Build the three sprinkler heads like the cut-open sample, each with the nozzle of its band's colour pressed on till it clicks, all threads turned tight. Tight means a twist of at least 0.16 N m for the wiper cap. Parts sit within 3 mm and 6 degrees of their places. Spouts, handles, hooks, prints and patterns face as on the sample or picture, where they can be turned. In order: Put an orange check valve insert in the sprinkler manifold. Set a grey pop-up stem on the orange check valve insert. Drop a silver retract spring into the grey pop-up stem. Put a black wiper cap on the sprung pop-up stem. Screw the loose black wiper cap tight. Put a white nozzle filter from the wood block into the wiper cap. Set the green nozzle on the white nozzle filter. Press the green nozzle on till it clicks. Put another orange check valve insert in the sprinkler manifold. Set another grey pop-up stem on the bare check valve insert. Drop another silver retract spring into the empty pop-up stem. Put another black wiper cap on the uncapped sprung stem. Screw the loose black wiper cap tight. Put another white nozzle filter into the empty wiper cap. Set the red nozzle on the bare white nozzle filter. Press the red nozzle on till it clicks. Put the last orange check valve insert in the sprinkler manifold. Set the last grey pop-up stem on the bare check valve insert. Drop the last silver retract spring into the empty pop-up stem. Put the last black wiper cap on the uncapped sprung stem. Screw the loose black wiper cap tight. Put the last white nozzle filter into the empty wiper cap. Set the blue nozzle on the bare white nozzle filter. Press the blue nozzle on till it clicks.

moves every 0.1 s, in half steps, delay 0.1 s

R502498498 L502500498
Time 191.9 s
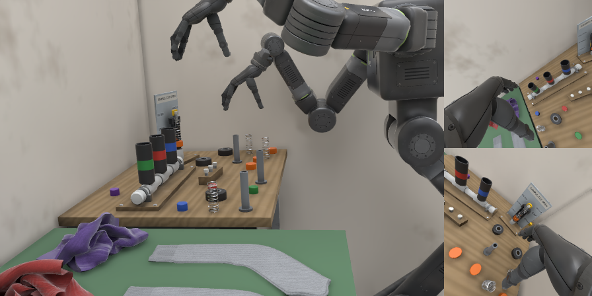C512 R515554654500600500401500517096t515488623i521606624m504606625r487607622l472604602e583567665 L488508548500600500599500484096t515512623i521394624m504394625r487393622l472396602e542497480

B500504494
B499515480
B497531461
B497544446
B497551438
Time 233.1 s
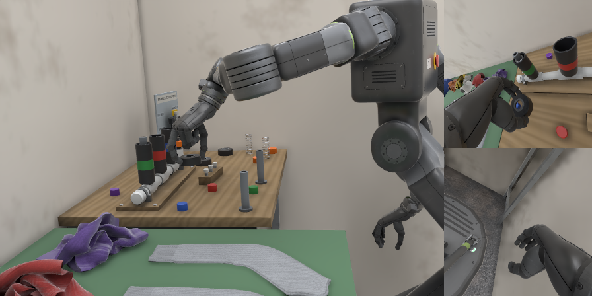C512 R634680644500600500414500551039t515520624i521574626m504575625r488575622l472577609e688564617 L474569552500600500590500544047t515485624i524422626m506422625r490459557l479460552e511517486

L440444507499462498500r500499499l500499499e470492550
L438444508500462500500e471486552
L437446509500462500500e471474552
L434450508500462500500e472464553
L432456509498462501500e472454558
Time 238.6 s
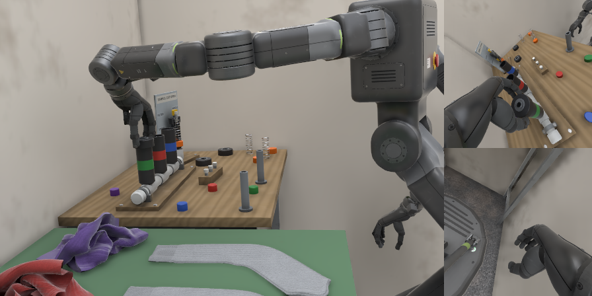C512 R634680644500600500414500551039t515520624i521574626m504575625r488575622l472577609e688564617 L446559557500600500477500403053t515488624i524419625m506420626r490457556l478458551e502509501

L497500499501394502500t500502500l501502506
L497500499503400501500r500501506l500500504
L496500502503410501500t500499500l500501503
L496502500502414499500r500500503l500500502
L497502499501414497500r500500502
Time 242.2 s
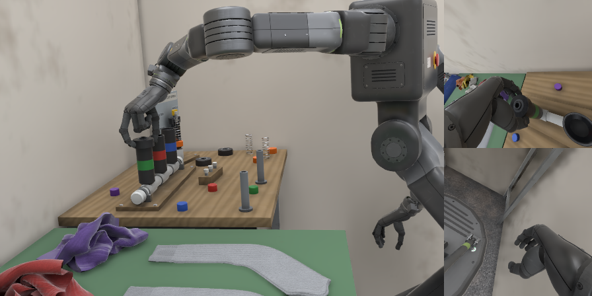C512 R634680644500600500414500551039t515520624i521574626m504575625r488575622l472577609e688564617 L446559556500600500589500546047t517486624i524424625m506424625r490460563l479460557e502499501

L496500500502612499500t499477496r500500497l501499498
L496500497502606499500i499511498r500500497l500500498
L496500497501600502500
L495500498503594501500r500499497l500500498
L495500498503586501500
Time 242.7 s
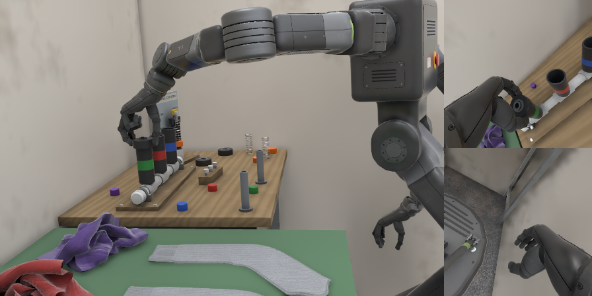C512 R634680644500600500414500551039t515520624i521574626m504575625r488575622l472577609e688564617 L446559557500600499592500460046t516486624i524425625m507424625r490460559l479460554e511500484

L495500498502582499500e503496494
L494500497500580500500r499499499l500499498
L494500497500578500500
L492500498502582499500e484528525
L492500498501594497500r500499499
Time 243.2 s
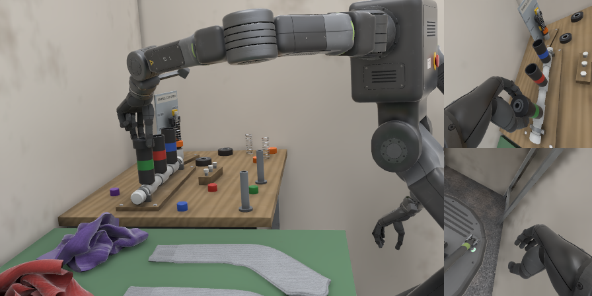C512 R634680644500600500414500551039t515520624i521574626m504575625r488575622l472577609e689564617 L446560557499600499545500411046t516486624i524425625m507424625r490459557l478459551e512501483

L494500497501604497500
L495500498502612499500
L495500498502604499500
L494500501502568499500t497478496m499512497r500499499l500499500
hold
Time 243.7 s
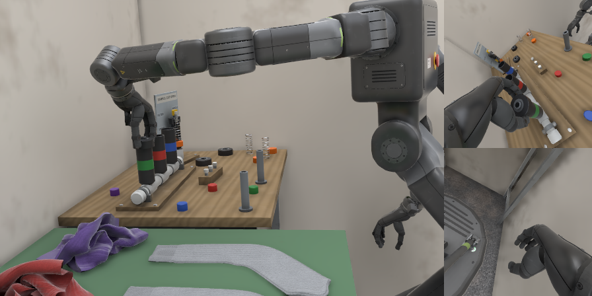C512 R634680644500600500414500551039t515520624i521574626m504575625r488575622l472577609e688564617 L446560557499600500464500407046t517485624i524424625m507424625r490458556l478459551e502507500

hold
L493500499
L496502500500500500500
hold
hold
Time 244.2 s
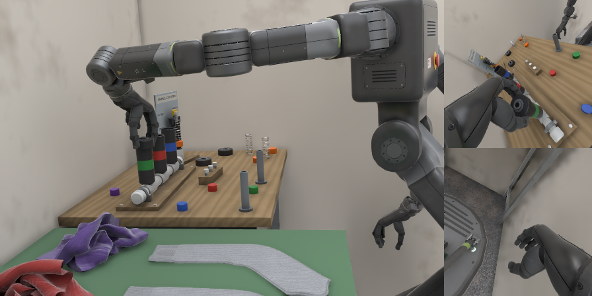C512 R634680644500600500414500551039t515520624i521574626m504575625r488575622l472577609e688564617 L447560557499600500458500409046t516485624i524424625m506424625r490457556l478458551e501508505

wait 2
L494500501501496497500t498488498i499506499m500507498
L492500502500494496500t500499500i500501500m500501500
L492500502501492497500t500501500i500499500m500499500
L492500502499490498500t500501500i500498500m500499500
L494500501499478498500t499501500i500498500m500498500
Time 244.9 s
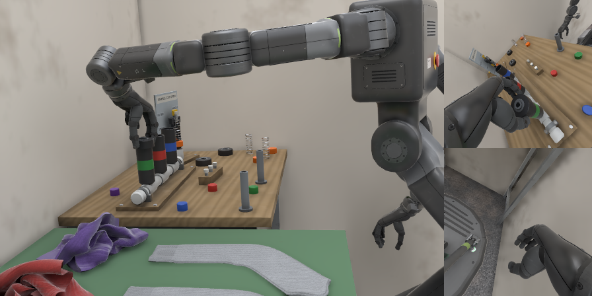C512 R634680644500600500414500551039t515520624i521574626m504575625r488575622l472577609e688564617 L446560557499600500461500408050t517488625i524423625m506422625r490457556l478458551e501508504

L496500500499462498500t499502500i500498500m500497500
L496502497502430499500t498504500i500495500m500495500r500501502l500501501
L496502497502402499500t499503500r500502506l501502505
L496500497502394499500t499500500i499497500r500501505l500502503e548482411
L498500501502404499500r500501503l501502505
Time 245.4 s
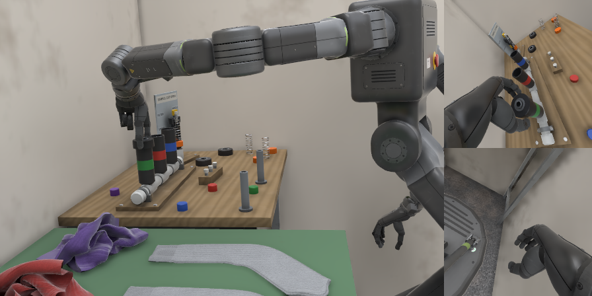C512 R634680644500600500414500551039t515520624i521574626m504575625r488575622l472577609e688564617 L446560557500600499512499401059t516491625i524417625m506417625r490459559l478460554e506507492

L496500502502412499500r500500502l500501504
L496502502502416499500r500500502
L496500500500416500500r500500502
L497502499500416500500r500500502l501500502
L497502499500410500500r500500502
